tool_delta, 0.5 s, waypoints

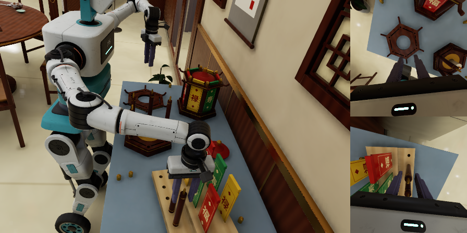R 121 655 494, 0 100 0, -98 0 -18, 42. L -64 561 1282, 0 100 0, 60 0 -80, 35. Base. Camera 834, 8 57 82, 99 -15 0

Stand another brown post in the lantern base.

R500499514500500500500 L500500500 B500500500
